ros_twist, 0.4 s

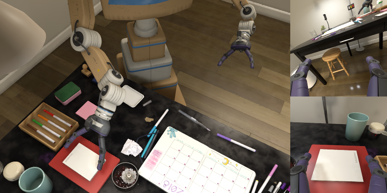R 662 -380 59, 59 -60 -54, -71 -70 0, 126, tips 0 -74 146, 0 74 146. L 351 353 15, 80 -56 -21, -60 -73 -32, 126, tips 0 75 146, 0 -74 147. Camera 1061 -253 874, -58 14 -80, 23 97 0

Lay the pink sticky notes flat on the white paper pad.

right_twist: {linear: {x: -0.032, y: 0.005, z: 0.029}, angular: {x: 0.02, y: 0.02, z: -0.02}}
right_gripper: {position: 0.107}
right_thumb: {thumb_x: 0.000, thumb_y: 0.030, thumb_z: 0.000}
right_index: {index_x: 0.000, index_y: -0.033, index_z: 0.000}
left_twist: {linear: {x: 0.000, y: 0.000, z: 0.000}, angular: {x: 0.00, y: 0.00, z: 0.00}}
left_gripper: {position: 0.126}
left_thumb: {thumb_x: 0.000, thumb_y: 0.000, thumb_z: 0.000}
left_index: {index_x: 0.000, index_y: 0.000, index_z: 0.000}
